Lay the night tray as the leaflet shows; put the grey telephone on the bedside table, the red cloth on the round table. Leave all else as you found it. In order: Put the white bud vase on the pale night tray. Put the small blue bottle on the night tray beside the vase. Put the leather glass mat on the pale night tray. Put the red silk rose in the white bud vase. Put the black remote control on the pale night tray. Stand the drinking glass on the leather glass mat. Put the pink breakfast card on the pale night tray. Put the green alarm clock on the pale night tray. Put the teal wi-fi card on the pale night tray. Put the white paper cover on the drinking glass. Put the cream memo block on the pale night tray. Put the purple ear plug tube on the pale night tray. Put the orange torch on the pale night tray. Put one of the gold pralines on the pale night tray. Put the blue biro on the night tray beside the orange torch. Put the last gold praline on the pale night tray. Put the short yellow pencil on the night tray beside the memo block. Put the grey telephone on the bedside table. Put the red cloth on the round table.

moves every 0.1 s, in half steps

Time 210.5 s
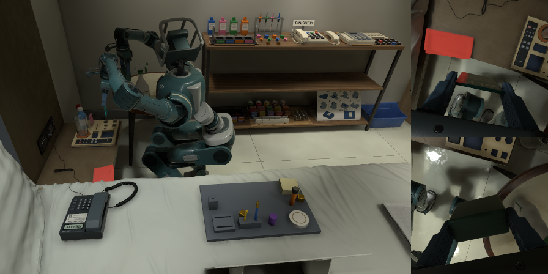C536 R392684662500600500447500585070e420655724 L380684576475597495483500599060e428641510

B513506433
B512505441
B509504453
B506503468
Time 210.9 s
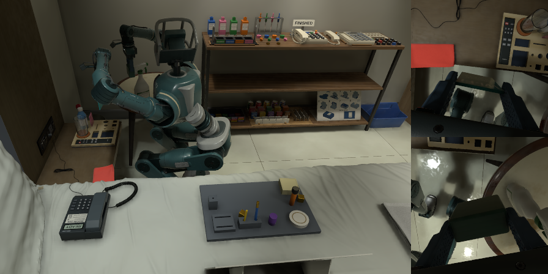C536 R396684674500600500461500592070e435655731 L370684591475597499499500600060e405641519

B503501484
hold
hold
hold
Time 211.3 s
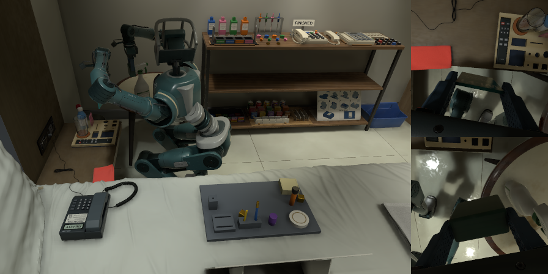C536 R396684675500600500463500593070e437655732 L369684593474597500501500600060e401641521

hold
hold
Re509488498
Re521470496
Re530460494
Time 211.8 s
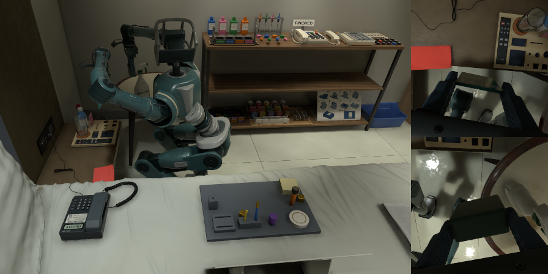C536 R396684675500600500463500593070e439652732 L369684593474597500501500600060e402641521

Re530458492
Re531460490
Re530458486
Re530460484
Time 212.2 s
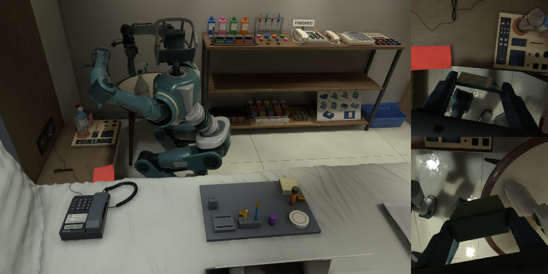C536 R396684675500600500463500593070e446644730 L369684593474597500501500600060e402641521

R500498500e526462483
Re517478489
hold
hold
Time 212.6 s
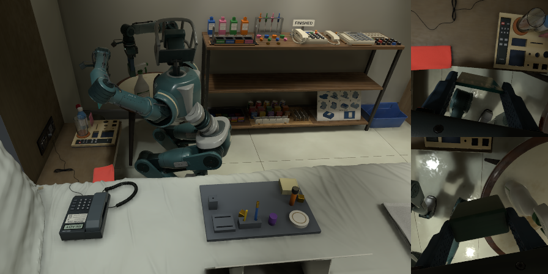C536 R396684675500600500463500593070e449639728 L369684593474597500501500600060e402641521

hold
R493510496
R482524490500502500500
R467544481500504500500
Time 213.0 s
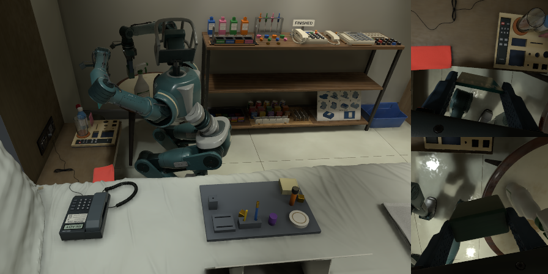C536 R394688674500600500464500593070e447639727 L369684593474597500501500600060e402641521

R457558474500506500500e458502478
R448570468500506500500e449504472
R444576467500508502500e441512469
R442582465500508502500e436520465
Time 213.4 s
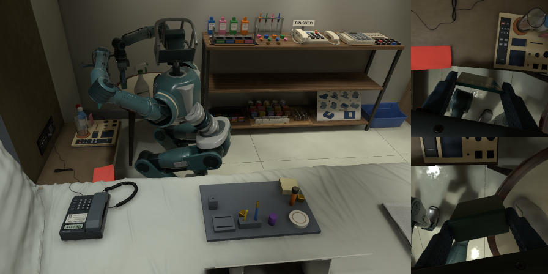C536 R384701668501600500468500595070e436641721 L369684593474597500501500600060e402641521

R440582464500508502500e434522463
R440582464500508500500e433526459
R440580464500508502500e436532457
R440580464500506502500e438538456
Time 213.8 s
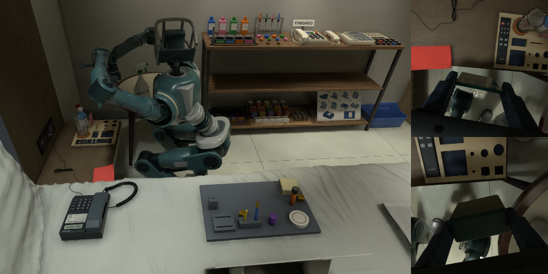C536 R370721659500600500474500597070e422646713 L369684593474597500501500600060e401641521

R440582464500506502500e441542452
R440582464500508502500e442548448
R440580464500508500500e446552447
R440580464500508500500e449556444
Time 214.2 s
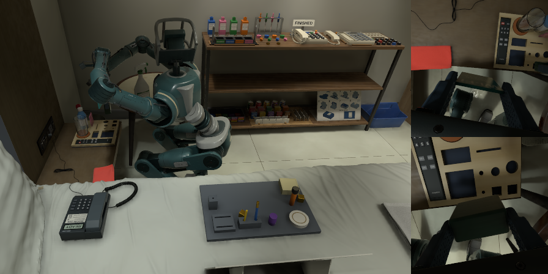C536 R358738651501600500479500598070e410657702 L369684593474597500501500600060e402641521

R440582466500508502500e453562443
R440580466500508502500e458566440
R440578464500508502500
R446574468500506502500
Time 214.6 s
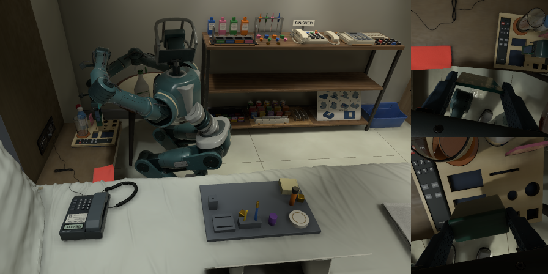C536 R347754645501600500484500599070e401671689 L369684593474597500501500600060e402641521

R451566471500506502500
R462548479
R476530487500504500500
R489514494e497528487
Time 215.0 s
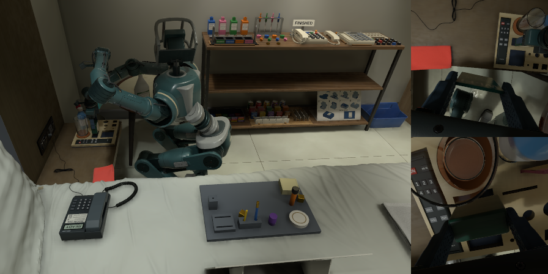C536 R339765640500600500488500599070e398684678 L369684593474597500501500600060e402641521

hold
hold
hold
R497506497
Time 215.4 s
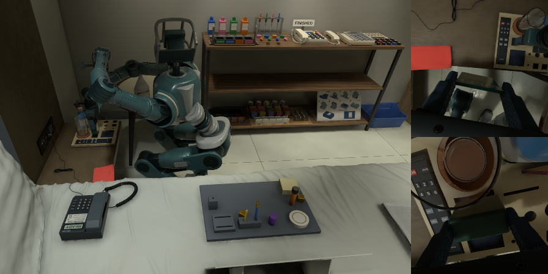C536 R339766639500600500488500599070e398685678 L369684593474597500501500600060e402641521

R495514493500502500500
R498516491
R499514496
hold
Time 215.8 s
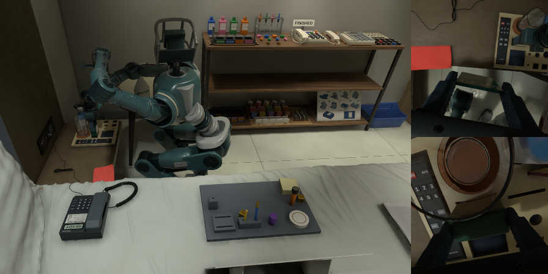C536 R338769638500600500489500599070e398688676 L369684593474597500501500600060e402641521

hold
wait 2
R500500498
R500502498
R500506498
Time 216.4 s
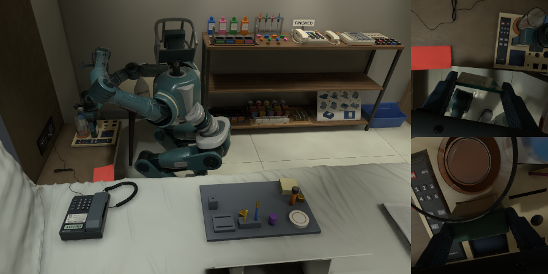C536 R338769638500600500489500599070e398689676 L369684593474597500501500600060e402641521

R500510500
R500514500
R500516500
R500514498
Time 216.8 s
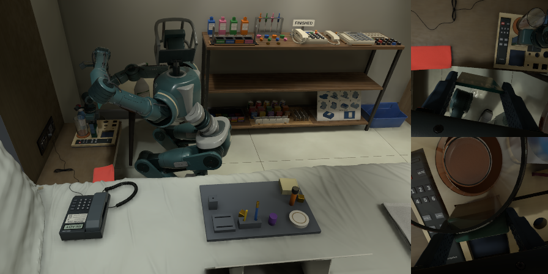C536 R338772638500600500489500599070e398691675 L369684593474597500501500600060e402641521

R500510500
R500506500
hold
hold
R500502500502502500510
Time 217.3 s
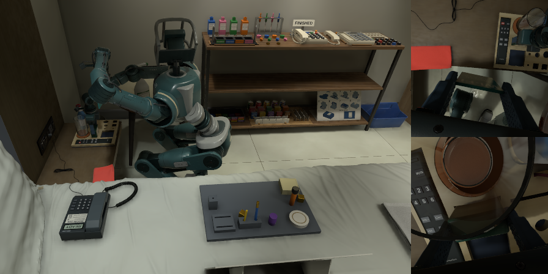C536 R338773638500600500489500599070e398692675 L369684593474597500501500600060e402641521

R500502500502502500505
R500502500500500500500
hold
R500496500
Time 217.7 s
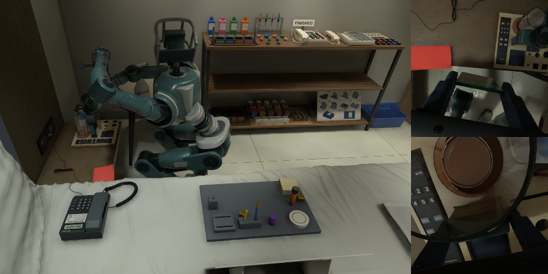C536 R338774638500600500489500599075e398692674 L369684593474597500501500600060e402641521

R500492500
R500480500
R502466498
R508448493e499456512 Le500500498
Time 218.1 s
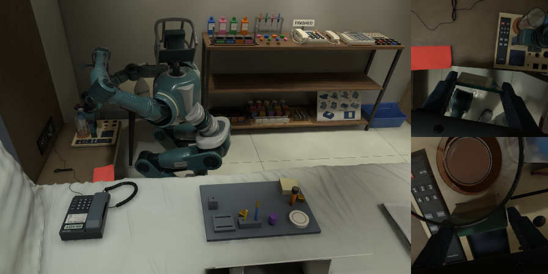C536 R338770638500600500489500599075e398689676 L369684593474597500501500600060e402641521

R518432485e501442513
R527420479e506434518
R536412475500500500500e506434518
R542406475e516426522
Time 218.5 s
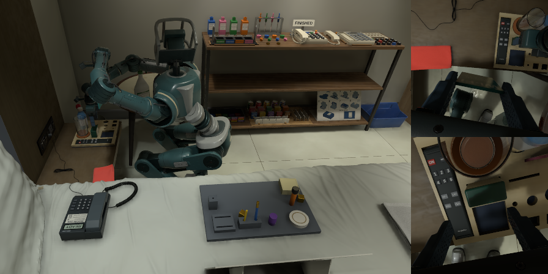C536 R344753634500600501489499599075e399676679 L369684593474597500501500600060e402641521

R547404482e518428522
R551406493e522432529
R552408505e527434537
R553410520e533436544
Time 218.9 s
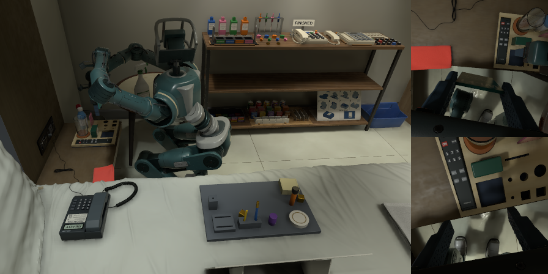C536 R354733632499600501489499599075e403660686 L369684593474597500501500600060e401641521

R554414532500502500500e540440552
R554418545500508502500e548442560
R552422552499514506500e556444563
R550428560500520508500e563450567
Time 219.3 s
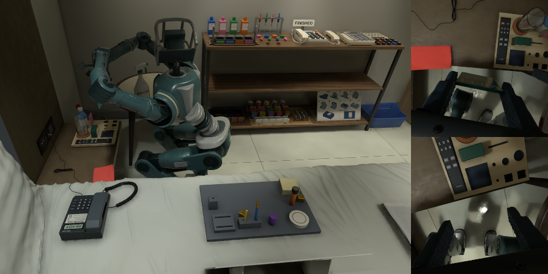C536 R365715641497600500495499600075e414647698 L369684593474597500501500600060e402641521

R551430566501526513500e569454566
R548432572501530513500e576458566
R547436574501530513500e581464561
R546438578501530513500e583474559
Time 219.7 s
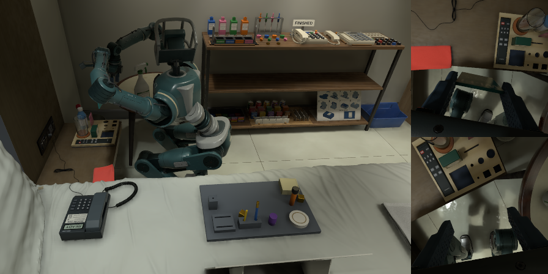C536 R376700656487599503515499599075e430638712 L369684593474597500501500600060e402641521

R548440580503528513500e584482555
R544444579504526511500e581488549
R541448573504524511500
R534458559504520509500
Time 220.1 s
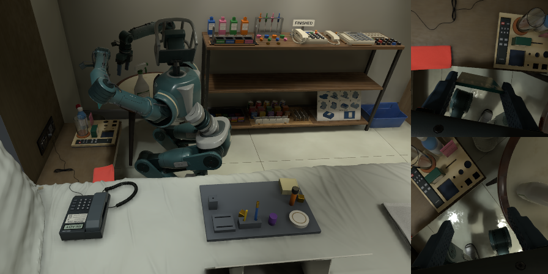C536 R385688672479597508534500594075e447636724 L369684593474597500501500600060e402641521

R524470542503514505500
R513484525502508502500 L497504505
L490510516
L483522533500498500500
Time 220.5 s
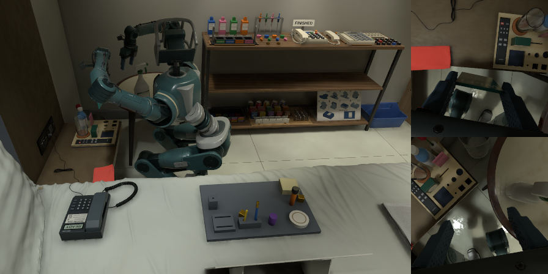C536 R389684678476597510540500591075e453637727 L369685594474597500501500600060e401641522

L473534549
L463544564500498500500
L457548573500496500500
L456552578502496500500e462504580
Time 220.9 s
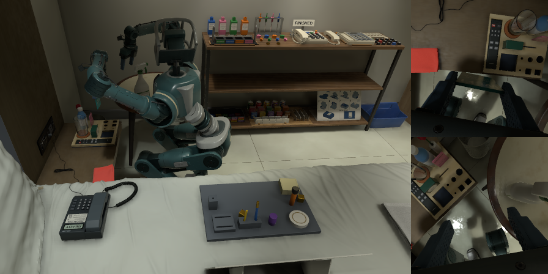C536 R389684678476597511540500591075e453637727 L361694607475597499499501600060e393641535

L456554580502496502500
L456554580502496502500
L454554580
L453552582502496500500
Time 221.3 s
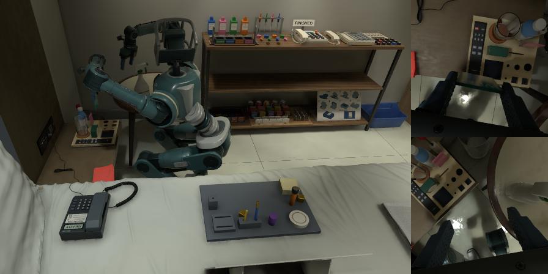C536 R389684678476597511540500592075e453636727 L353704622474597498496501600060e385645553

L455552582
L456552580500496500500e484536591
L454554580e490540594
L454552578502496502500
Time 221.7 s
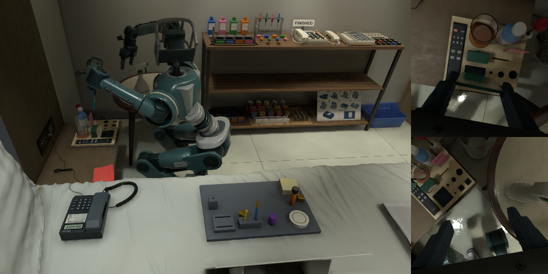C536 R389684678476597511540500592075e453636727 L342717641475597497493501600060e381653573

L456554578502496502500
L462562570
L470572555502498502500
L478582534502496502500
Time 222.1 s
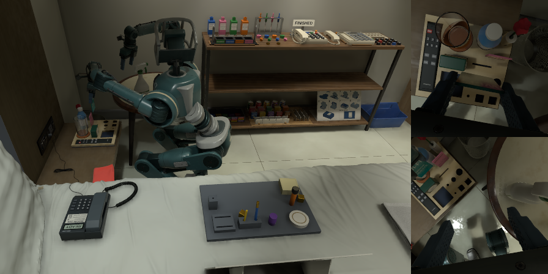C536 R389684678476597511540500592075e453636727 L334730655474597497491500600060e381667590

L488594518e501556531
L494596507e498554518
L500592502e497550512
L500576498e498540508
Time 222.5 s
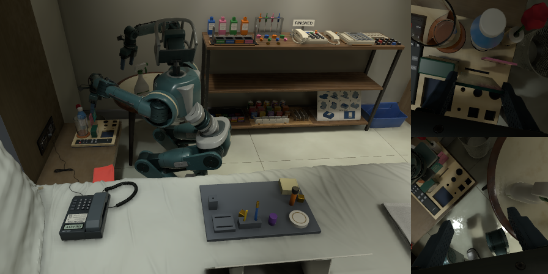C536 R389684678476597511540500592075e453637727 L332750658474597497489500599060e381679595

L500552500
L500530500
hold
hold
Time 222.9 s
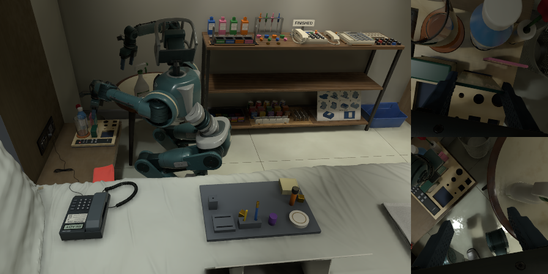C536 R389684678476597511540500592075e453637727 L332758658474596497489500599060e381683596

hold
hold
L500508502500498498500
L497516503
L499520504500498500500
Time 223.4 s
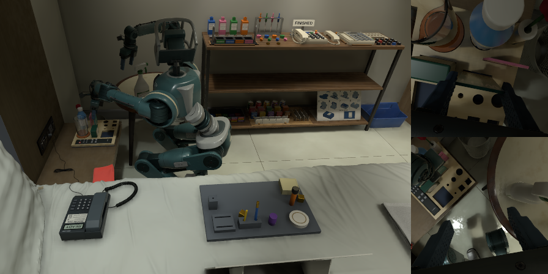C536 R389684678476597511540500592075e453637727 L332759658475597497488500599060e381685597

L500516502
L500508502
hold
hold
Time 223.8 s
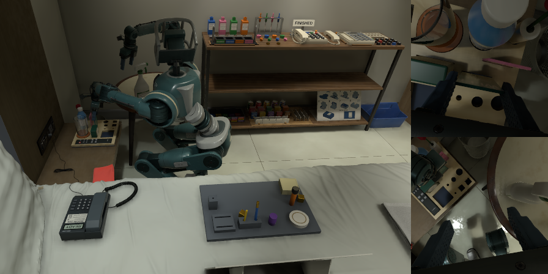C536 R389684678476597511540500592075e453637727 L332761658474597497488500599060e382686598

hold
L502502498500500502500
L502504498499500504500
L500506500
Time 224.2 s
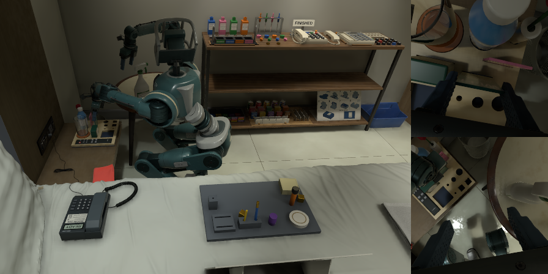C536 R389684678476597511540500592075e453637727 L332762658473596497488500599060e381686597

Re498500500 L500508500e498514498
L502514500
L500516500
L500514500
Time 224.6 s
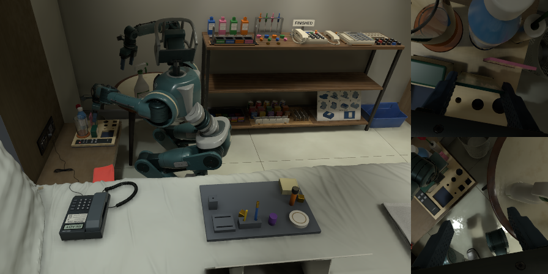C536 R389684678476597511540500592075e452637727 L332765658473596496488500599060e381689597

L500512500
L500508500
hold
hold
L500500500500500500510
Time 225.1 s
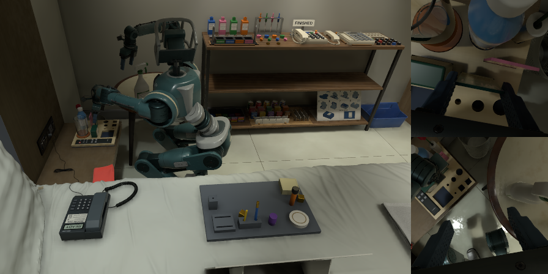C536 R389684678476597511540500592075e452637727 L332766658473596496488500599060e382690598

L500500500500500500506
hold
hold
L500498500
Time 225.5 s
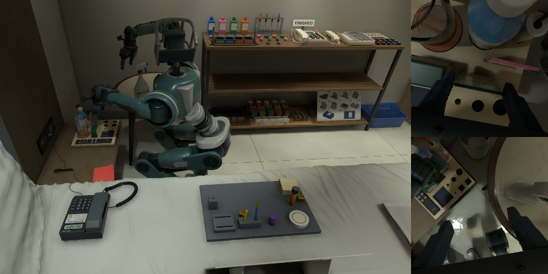C536 R389684678476597511540500592075e452637727 L332766658473596496488500599066e382690598

L500494500
L500482498
L503466497500502500500
L507450487500508500500
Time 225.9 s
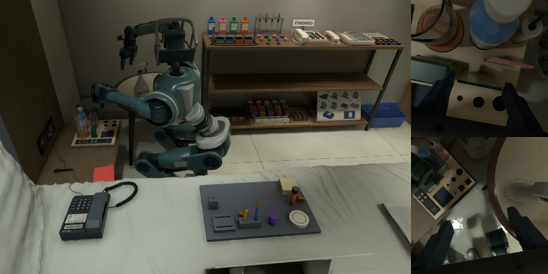C536 R389684678476597511540500592075e452637727 L332762658472596497489500599066e381687596

L516438475500514500500
L525428460500524500500
L534424448500532500500e480422412
L540422439500538498500e489422403
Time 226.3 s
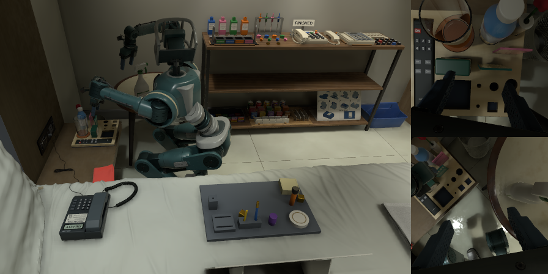C536 R389684678476597511540500592075e452637727 L338745649472596503508500600066e376673581

L543422434498540498500
L545422434498542498500
R500498500 L545422434498542498500
L545424434498540498500
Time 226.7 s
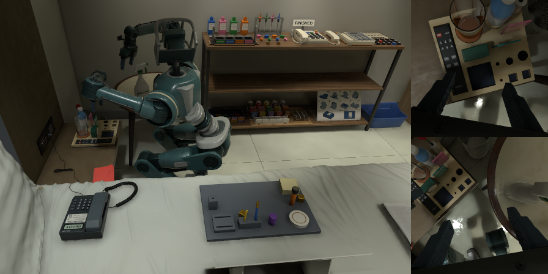C536 R389684678476597511540500592075e452637727 L348729635474596510538500593066e377660560

L543422436500540498500e523462407
L543422436500540498500
L545422434498542498500
L545422434498542498500
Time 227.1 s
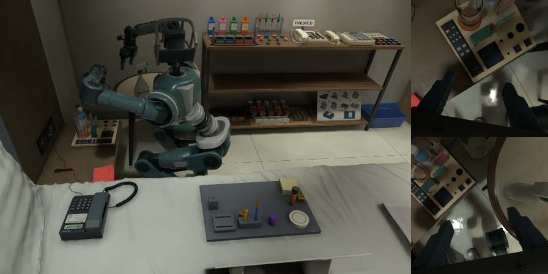C536 R389684678476597511540500592075e452637727 L358712621479596517564500577066e382654540

L543422436498542500500
L543422436498540500500e539490427
L545422434498540498500e541492433
L543424436498540498500e538498439
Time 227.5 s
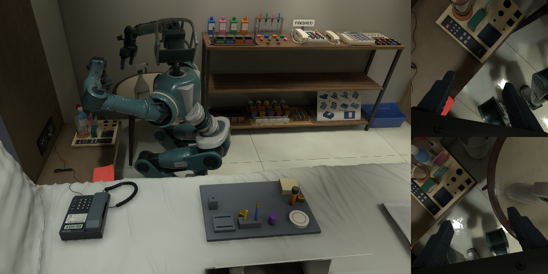C536 R389684678476597511540500592075e452637727 L368695607485596522583500555066e391652524

L540432441498538498500e534502450
L531444454498530498500
L523460468498520498500
L512478482498512500500
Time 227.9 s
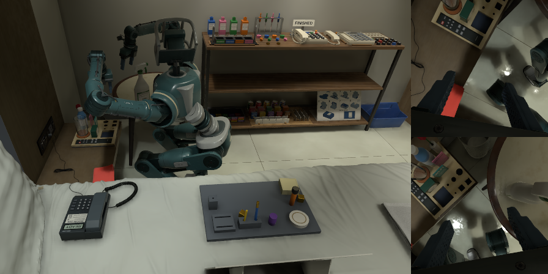C536 R389684678476597511540500592075e452637727 L374685599490597524592500538066e397653516

L504492493
L500498498
hold
hold
B499500504
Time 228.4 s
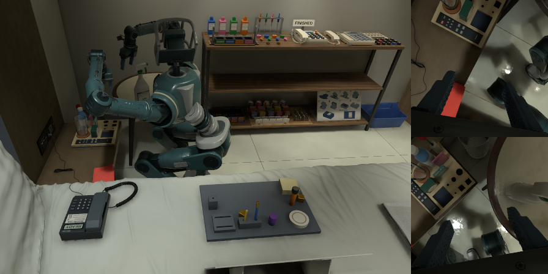C536 R389684678476597511540500592075e452637727 L374684598490597524593501537066e397653515

B496499515
B493498531
B489498547
B487497559
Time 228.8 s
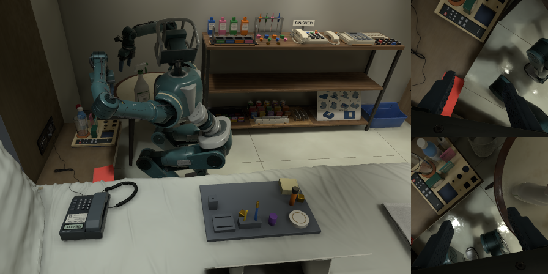C536 R387684673476597509535500594075e446637725 L377684592489597523590500543066e408653509

B485496566
B484496570
B484496569
B486496564
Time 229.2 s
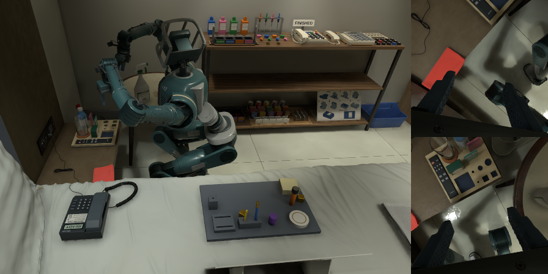C536 R384684652474597504513500599075e431637717 L392684571484597520579500562066e438653498

B488497554
B491498541
B494499526
B497499512
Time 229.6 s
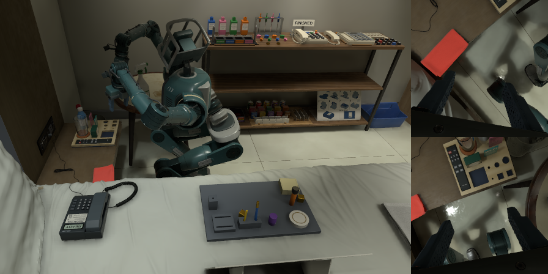C536 R384684640474597500500500600075e422637711 L403684561481597518570500572066e457653495

B498501511
B495502523
B491503540
B488503554
